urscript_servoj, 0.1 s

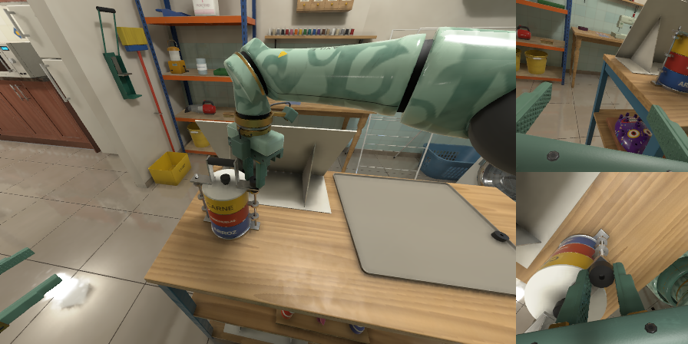R joints 132 -14 -104 62 -90 103 66, 496 124 190, 0 0 -100, -46 -89 0, 27. L joints -42 4 69 118 -63 72 -107, 222 503 76, 99 -15 -7, -15 -99 -2, 110. Torso joints 202. Base. Head 18 38. Camera 211 26 446, 75 24 -62, 30 -95 0
servoj([2.2953, -0.2356, -1.8175, 1.0876, -1.5632, 1.7979, 1.1552]) # right
rq_move(193) # right
servoj([-0.7338, 0.0723, 1.2094, 2.0584, -1.0929, 1.2545, -1.8671]) # left
rq_move(0) # left
set_torso([0.202])
set_base([0.000, 0.000, 0.0000])
set_head([0.3059, 0.6682])

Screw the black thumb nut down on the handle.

servoj([2.2879, -0.2410, -1.8040, 1.0782, -1.5921, 1.8222, 1.6282]) # right
rq_move(255) # right
servoj([-0.7340, 0.0727, 1.2113, 2.0589, -1.0914, 1.2549, -1.8659]) # left
